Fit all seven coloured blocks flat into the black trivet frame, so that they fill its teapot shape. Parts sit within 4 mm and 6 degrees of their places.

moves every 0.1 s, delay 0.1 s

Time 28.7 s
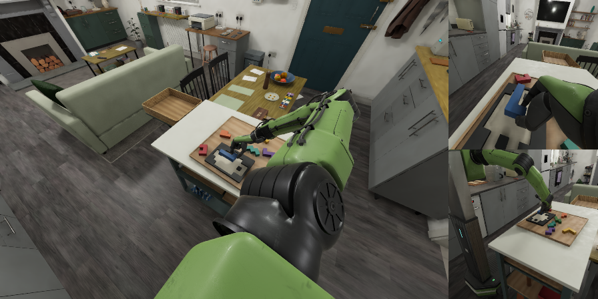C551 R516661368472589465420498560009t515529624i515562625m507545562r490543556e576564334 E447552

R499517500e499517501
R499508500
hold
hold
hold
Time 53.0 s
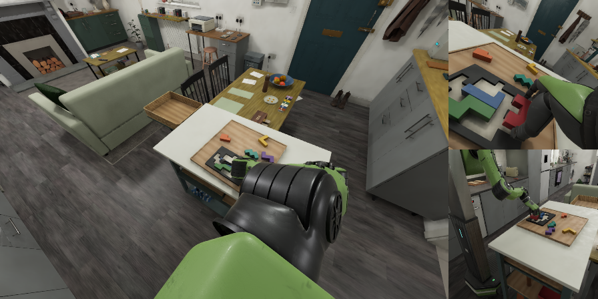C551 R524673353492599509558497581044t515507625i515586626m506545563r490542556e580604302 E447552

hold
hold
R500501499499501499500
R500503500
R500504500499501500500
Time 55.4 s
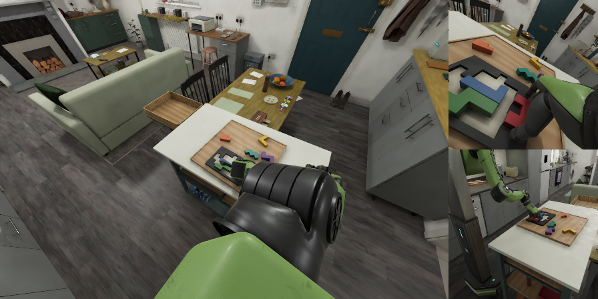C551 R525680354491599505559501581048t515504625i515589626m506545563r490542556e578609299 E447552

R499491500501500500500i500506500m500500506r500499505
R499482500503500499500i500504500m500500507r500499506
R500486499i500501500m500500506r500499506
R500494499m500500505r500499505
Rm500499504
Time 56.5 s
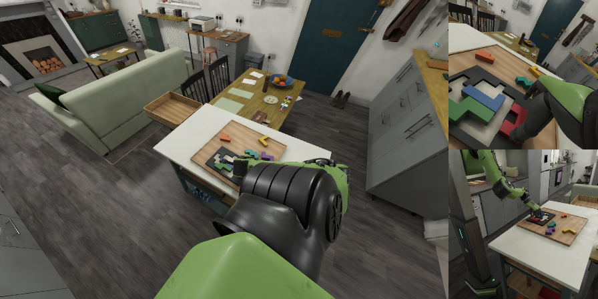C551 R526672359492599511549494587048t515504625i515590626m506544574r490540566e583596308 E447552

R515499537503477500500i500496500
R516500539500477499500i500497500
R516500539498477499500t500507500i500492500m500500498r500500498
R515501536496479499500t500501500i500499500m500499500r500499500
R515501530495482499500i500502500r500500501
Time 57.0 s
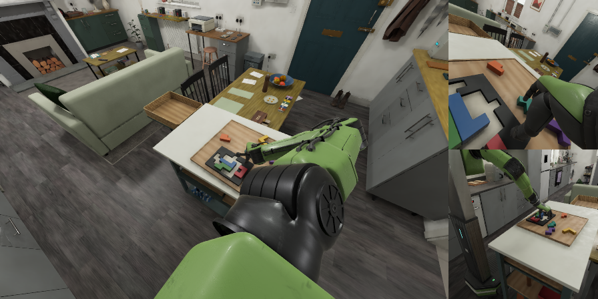C551 R535672379489599508509493599038t515510625i515582626m506544573r490540565e581570327 E447552

R515501523495485499500m500500501r500500501
R514500516496489499500
R511500510497492500500
R505500505
R502500501500499500500
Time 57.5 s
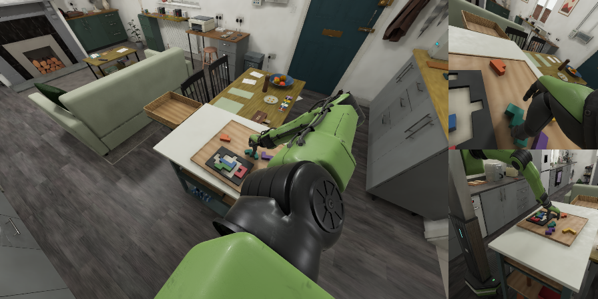C551 R542672388489599498486500599042t515508625i515586626m506544574r490540566e578565331 E447552

hold
hold
hold
R499502500e500503500
R499509500e500509500
R500516500e500516500
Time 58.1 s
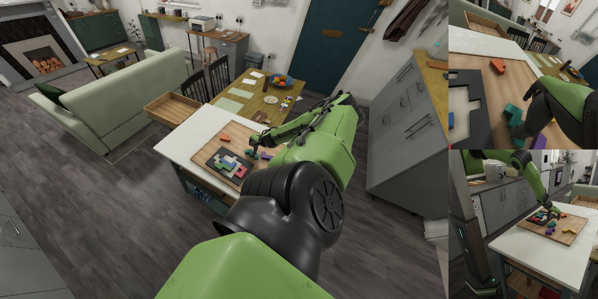C551 R542672388489599498486500599042t515508625i515586626m506544574r490540566e578566331 E447552

R500520500e500520500
R499517500e500517500
R499510500e499510501
hold
hold
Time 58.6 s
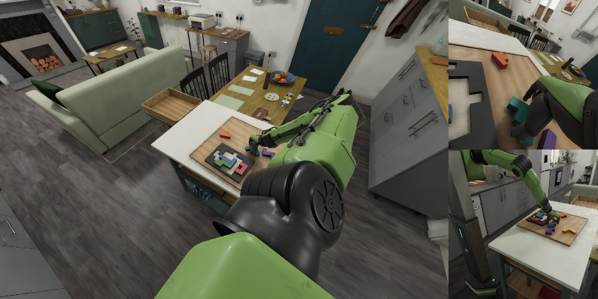C551 R542672388489599498486500599042t515508625i515586626m506544574r490540566e578565331 E447552

hold
hold
hold
Rt500508500i500491500
Rt500511500i500489500
Rt500511500i500489500
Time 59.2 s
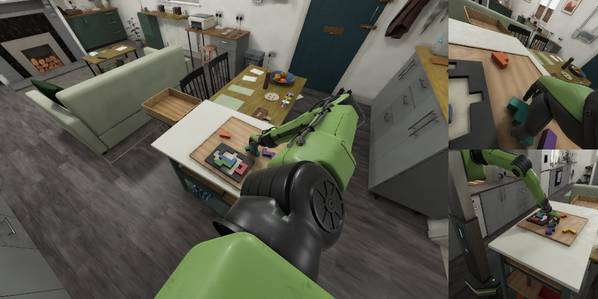C551 R542672388489599498486500599036t515511625i515582626m506544574r490540566e578565331 E447552

Rt500509500i500495500
Rt500498500i500499500
Rt500502499i500493499m500500499r500500499
Rt501507498i501488498m500500497r500500497
Rt501513497i501486497
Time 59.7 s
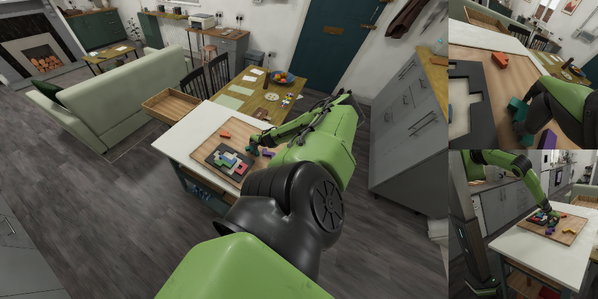C551 R542672388489599498486500599027t515517624i515574625m506544573r490540565e578565331 E447552

Rt501513498i501488498m500500497r500500497
Rt501515498i501486498m500500497r500500497
Rm500500497
Ri502486497m500500497r500500497
Rm500500497r500501497
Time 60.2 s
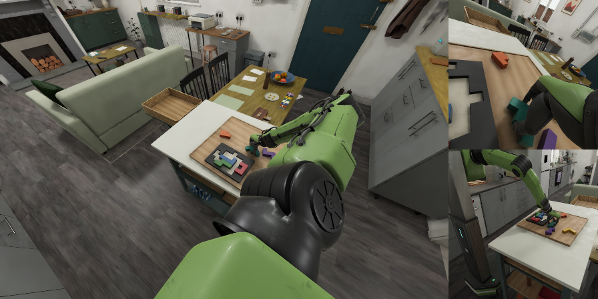C551 R542672388489599498486500599026t515518624i515573626m506544568r490540561e578565331 E447552

R500497500e500497500
R500490500m500500497r500501497e500491500
R500483500e500483500
R500479499e500480500
R500482499m500501498r500501499e500483500
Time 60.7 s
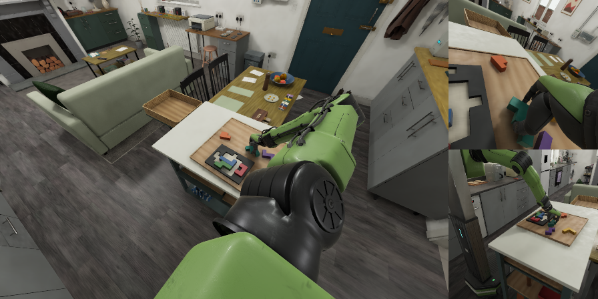C551 R542672388489599498486500599026t515517624i515573625m506544565r490541557e578565331 E447552

R500491499e500491500
hold
hold
hold
hold
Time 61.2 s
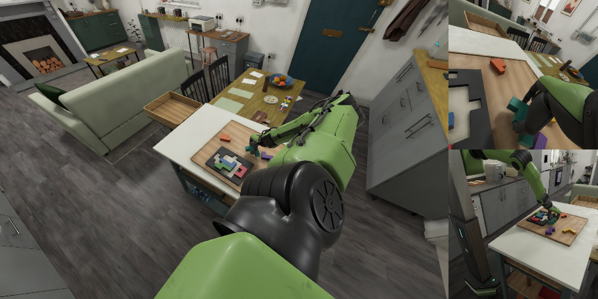C551 R542672388489599498486500599027t515517624i515573625m506545563r490542556e578565331 E447552

R492496500499492500500
R484493501498483500500
R478489502498476500500
R473485501498471500500
R470481499498467500500
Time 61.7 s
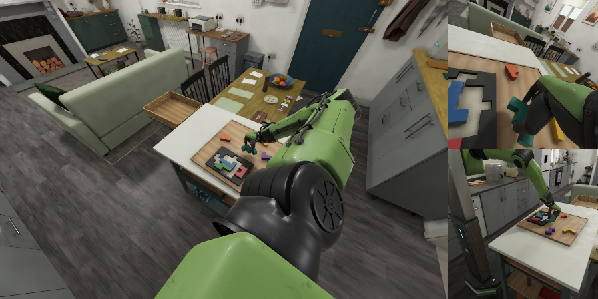C551 R533668388491599492455503589027t515517624i515573625m506545563r490542556e574562335 E447552

R469478497498464501500
R469475495498463502500
R470472494498463502500
R472470492499463502500
R473469491500463502500
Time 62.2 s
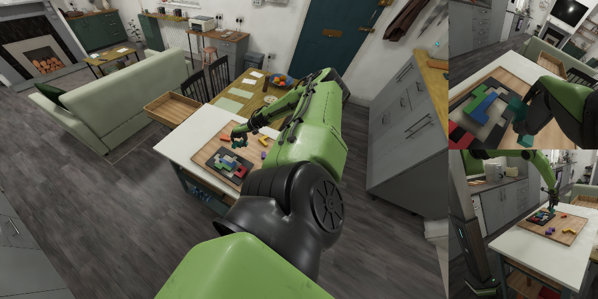C551 R517654386497599485408503540027t515517624i515573625m506545563r490542556e563552343 E447552

R474467489500463502500
R474465488499463502500
R475465487499464503500
R475464487500463503500
R476464487500463503500
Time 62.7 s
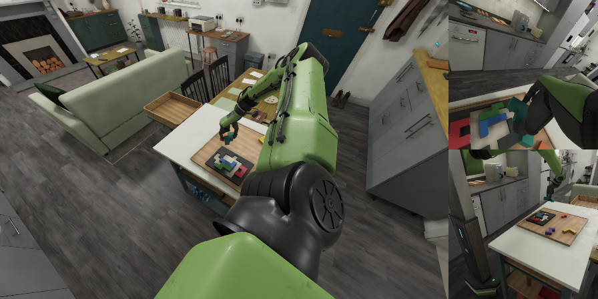C551 R504636380503599486404499472027t515517624i515573625m506545563r490542556e546540349 E447552

R476464487499464502500
R478467488499467502500
R481471490499471502500
R486478492499478502500
R490485494499484502500
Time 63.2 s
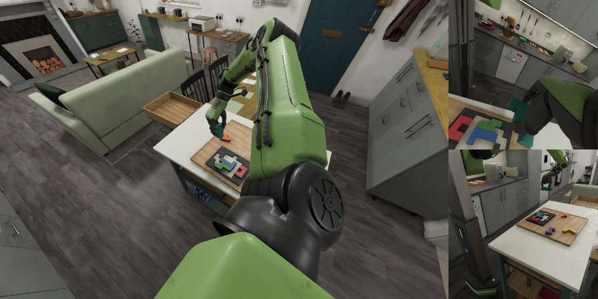C551 R493620375507599488435495424027t515517624i515573625m506545563r490542556e528531351 E447552

R495492497499492501500
R499497499500498500500
hold
R500500500500500500500
R500500499
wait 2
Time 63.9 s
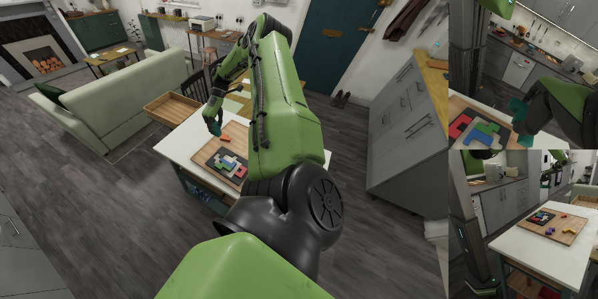C551 R491618374507599488441494420027t515517624i515573625m506545563r490542556e525530351 E447552

hold
R500501500
R500504500e500505500
R500510500e500510500
R500515500e500516500
R499519500e500519500
R499524500e499522500
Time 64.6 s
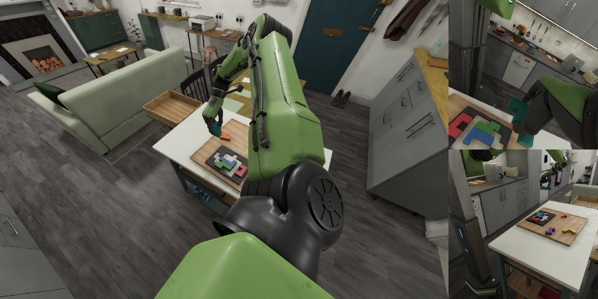C551 R491619374507599488441494420027t515517624i515573625m506545563r490542556e525532351 E447552

R499528500e499524500
R500526500e499523500
R499522501e500522500
R499522501e500522500
R499523501e500522500
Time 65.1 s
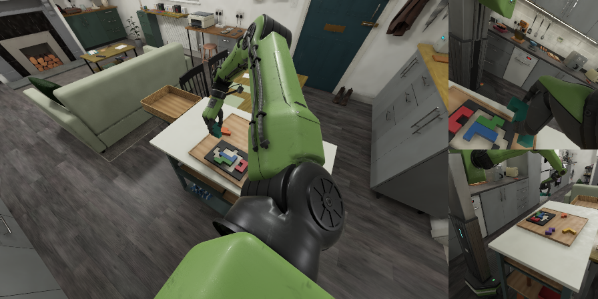C551 R491620374507599488441495420027t515517624i515573625m506545563r490542556e525532351 E447552

R499522500e500522500
R499522500e500522500
R499523500e500522500
R500523501e500522500
R500523501e500523500
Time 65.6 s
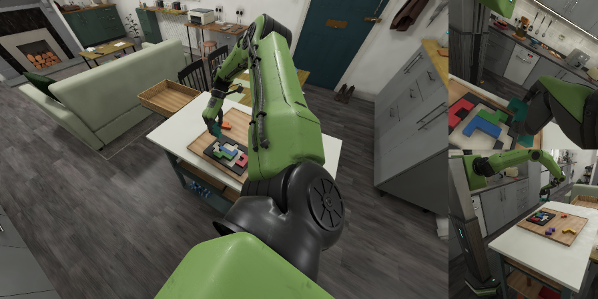C551 R491620374507599488441495420027t515517624i515573625m506545563r490542556e525532351 E447552

R499522500e500522500
R499522500e500522500
R499523500e500522500
R500523500e500522500
R500523500e500522500
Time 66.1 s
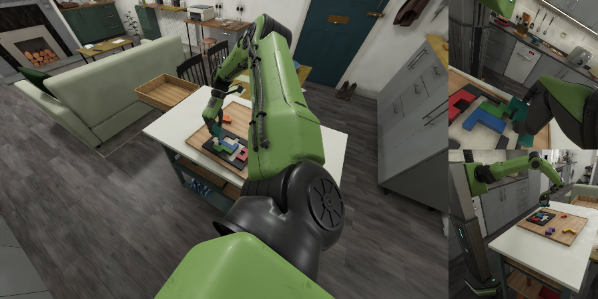C551 R491620374507599488441495420027t515517624i515573625m506545563r490542556e525532351 E447552

R499521501e500522500
R499517501e500520500
R499512500e500515500
R500506499e500509500
R500502499
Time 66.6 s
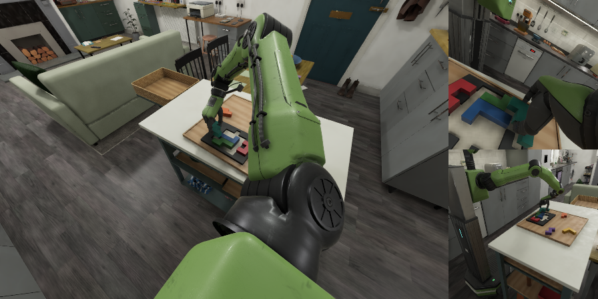C551 R491618374507599488441494420027t515517624i515573625m506545563r490542556e525530351 E447552

hold
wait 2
R500501500
R500502500500500499500
R499503500501500499500
R499504500
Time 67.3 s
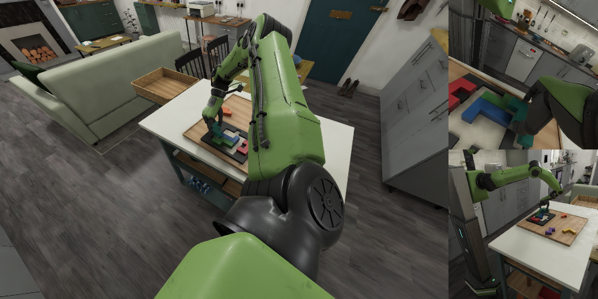C551 R491619374508599488441495420027t515517624i515573625m506545563r490542556e524531351 E447552

R499505500501500500500
R500506500501501500500
R500506500501500500500
R500506499501500500500
R499506499501500499500
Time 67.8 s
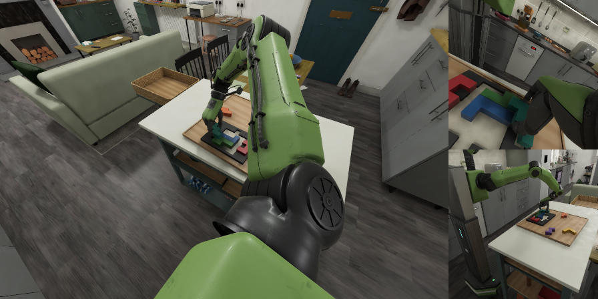C551 R491622374508599490441497420027t515517624i515573625m506545563r490542556e524531351 E447552

R500506499501500499500
R500505500501500500500
R500505500502500500500
R500506499
R499505499501500500500
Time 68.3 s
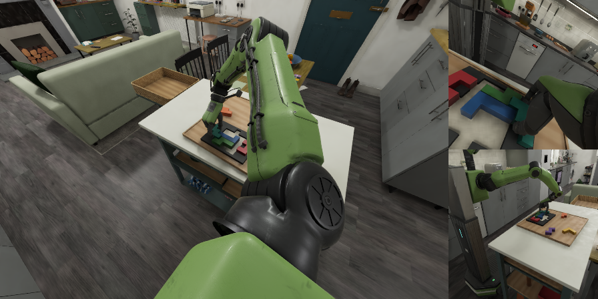C551 R491625374509599492440499420027t515517624i515573625m506545563r490542556e523532351 E447552

R499504500501500500500
R500502500
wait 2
Rt501508499i501493499
Rt500501500i500499500
Rt500499500i500501500
Rt500497500i500502500
Rt500496500i500503500
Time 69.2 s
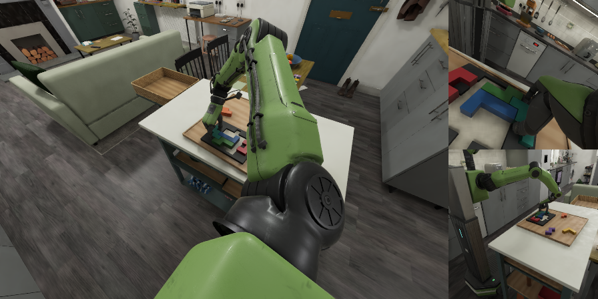C551 R491626374509599494440500420029t515515624i515575625m506545563r490542556e523532351 E447552

R500499500t500494500i500507500m500499502r500499502
R500490500498500501500t500494500i500508500m500499506r500499505
R500481501496500501500t500497500i500505500m500498507r500498506
R500485500t500501500m500499507r500499506
Rt500501500m500500505r500499505
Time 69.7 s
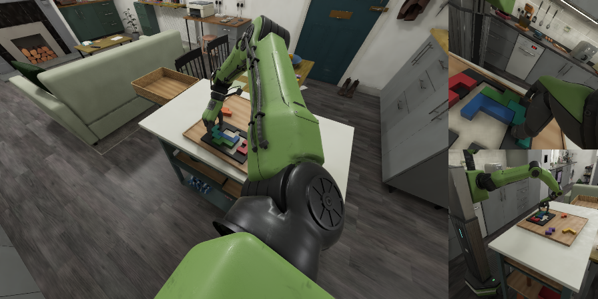C551 R491621374508599490440496420038t515510624i515583625m506543570r490540562e524531351 E447552

Rt500501500m500501504
R500500500500500500500r500500502
R501499502500501500500t500497500i500503500
R502494510502508500500
R503490521504515501500
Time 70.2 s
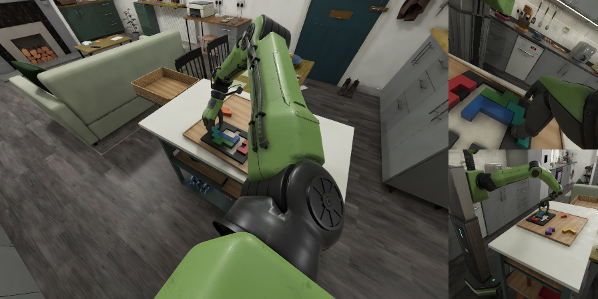C551 R492620376507599490437497423040t515509624i515585626m506544574r490540566e526531351 E447552

R506488532506522501500
R508488539507528501500
R509488545508532502500
R510488549509535502500
R511488551509535502500
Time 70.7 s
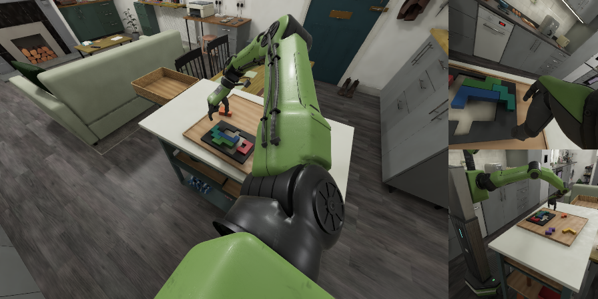C551 R496614398502600501406503465041t515508624i515586625m506544574r490540566e538531350 E447552

R511488550508535502500
R510490546508532503500
R509491540507528503500
R507492532506522502500
R505494523504515501500
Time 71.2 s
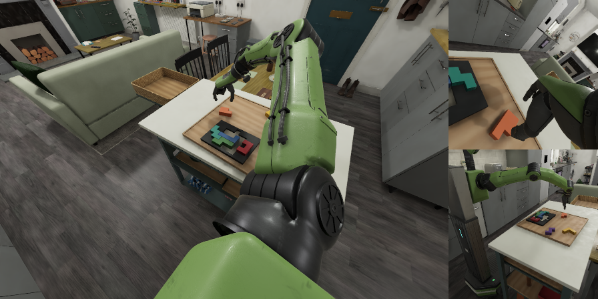C551 R501608421501599513402499520042t515508624i515586625m506544574r490540566e542533349 E447552

R503497512503508500500
hold
hold
R500500499500500500500
hold
R499500500
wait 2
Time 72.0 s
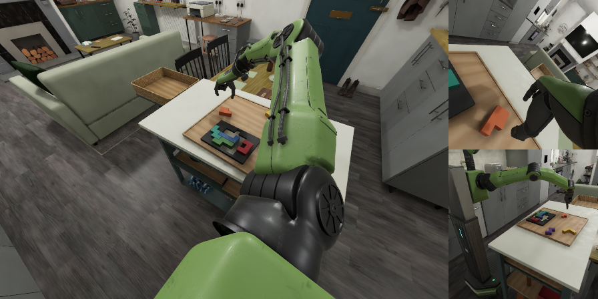C551 R502607424502599515404498527042t515508624i515586625m506544574r490540566e542533349 E447552

hold
R500505499e500506500
R500513500e500514500
R500521500e500521500
R500524501e500523500
R500524500e500523500
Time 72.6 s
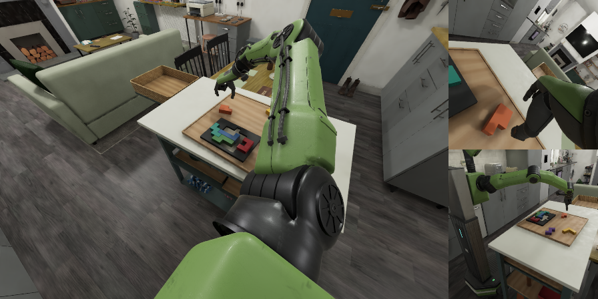C551 R502608424502599515404498527042t515508624i515586625m506544574r490540566e542534349 E447552

R500519500e500521500
R500510500e500512500
hold
hold
hold
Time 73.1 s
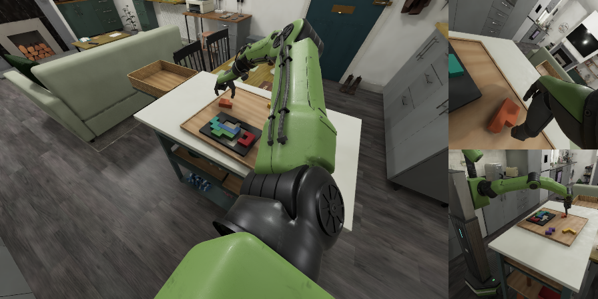C551 R502607424502599515404498527042t515508624i515586625m506544574r490540566e542533349 E447552

hold
R500502500
R500507500501500499500
R499513499503500498500
R499517499504501498500
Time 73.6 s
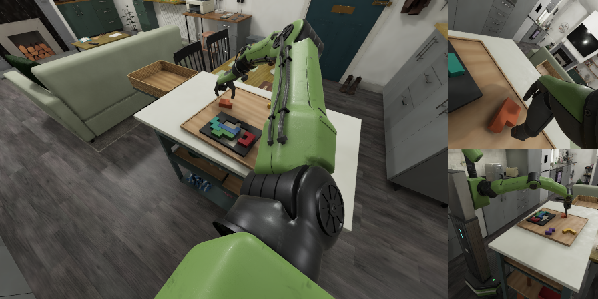C551 R502609424503599516404499527042t515508624i515586625m506544574r490540566e542533349 E447552

R500516499504501498500
R500509500
R500503500
hold
hold
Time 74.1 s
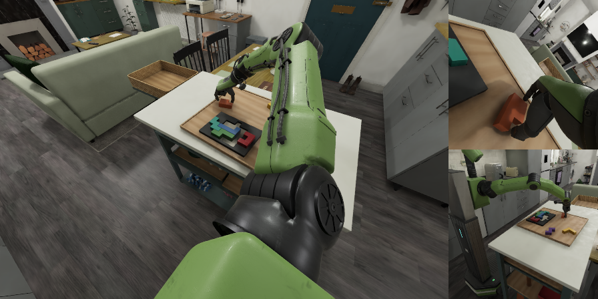C551 R502615424506598520404500528042t515508624i515586625m506544574r490540566e543534349 E447552

Rt500508500i500492500
Rt500512500i500488500
Rt500512500i500488500
Rt500509500i500495500
Rt500499500
Rt501503499i501492499m500500499r500500499
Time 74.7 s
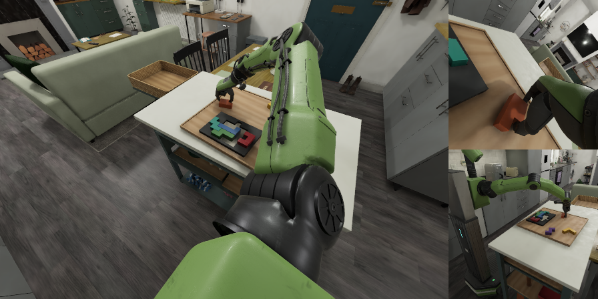C551 R502615424506598520404500528027t515518625i515576626m506544574r490540566e543534349 E447552

Rt501508498i501487497m500500497r500500497
Rt501512498i501486497
Rt501515497i501486497m500500497r500500497
Rt501516498i501488498m500500497r500500497
Rm500500497
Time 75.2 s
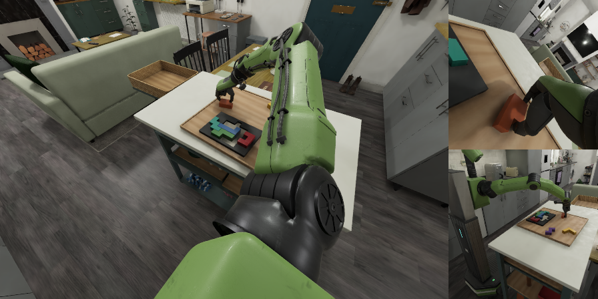C551 R502615424506598520404500528026t515517624i515573625m506544570r490540562e543534349 E447552

Rt501515498i502487498m500500497r500500497
hold
R499498500m500500497r500501497
R499491500e499492500
R500483500e499484500
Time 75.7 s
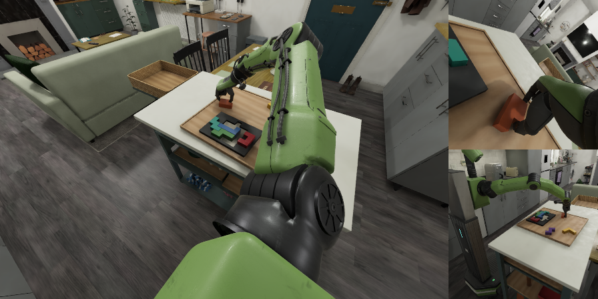C551 R502614424506598520404500528026t515518624i516574626m506544566r490541558e542534349 E447552

R500476499t500513498m500501497r500501499e500479500
R500472499e500477500
R500473499e499477500
R500476499t501514498i501486497r500501499e500478500
R500478498e500478500
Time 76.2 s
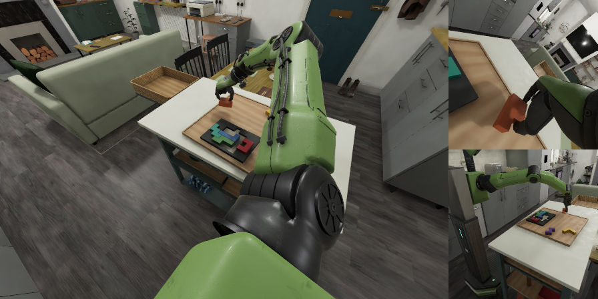C551 R502613424505598520404499528026t515518624i516574625m506545563r490542557e542534349 E447552

R501483498e500479500
R501491499e500487500
R500497500
hold
hold
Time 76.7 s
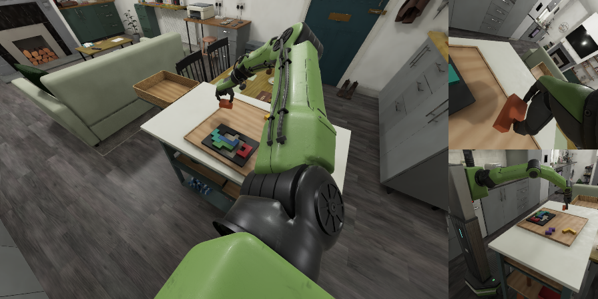C551 R502614424506598520404500528027t515518624i515574625m506545563r490543556e543534349 E447552

hold
hold
B500500493
B500500478
R502500500 B500500460
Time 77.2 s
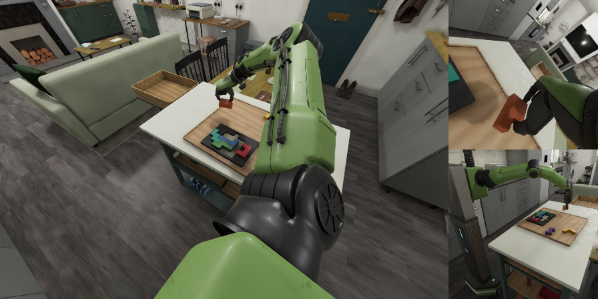C551 R502614424506598520404500528027t515518624i515574625m506545563r490543556e543534349 E447552

B500500445
B500500438
R502499500 B500500440
R500499500 B500500449
B500500464
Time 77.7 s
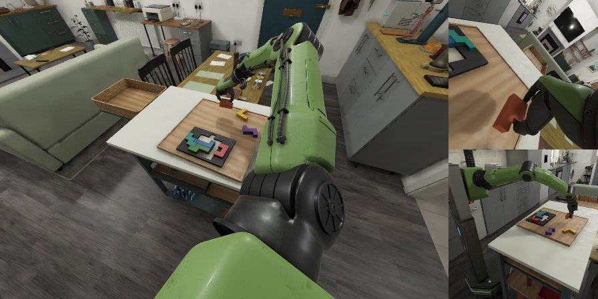C551 R502614424505598520404500528027t515518624i515574625m506545563r490543556e543534349 E447552

R497500499 B500500483
hold
R497499500
R498499500
hold
